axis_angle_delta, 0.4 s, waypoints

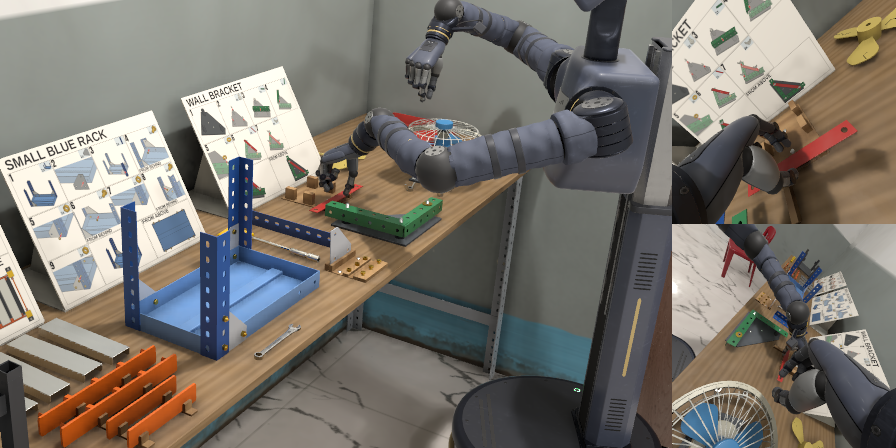R 411 -230 1053, 0 1 -100, 50 87 0, 7, tips 15 31 124, 15 63 125, 6 43 74, -10 40 66, -21 39 59. L 608 -86 841, 3 -1 -100, -90 43 -3, 33, tips 15 -23 125, 24 -71 125, 6 -71 125, -10 -40 66, -21 -39 60. Base. Camera 464 2002 1638, 6 -92 -39, -99 -9 5

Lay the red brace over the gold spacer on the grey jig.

right position: 0.0 0.0 0.0; thumb: 0.0 0.0 0.0; index: 0.0 -0.1 0.0; middle: 0.0 0.0 0.0; ring: 0.0 0.0 0.0; little: 0.0 0.0 0.0
left position: 0.0 0.1 -2.1; rotation: 0.84 0.52 0.11 0.1; gripper: 3.3; thumb: 0.0 0.0 0.0; index: 0.0 0.0 0.0; middle: 0.0 0.0 0.0; ring: 0.0 0.0 0.0; little: 0.0 0.0 -0.1
base: 0.0 0.0 0.0
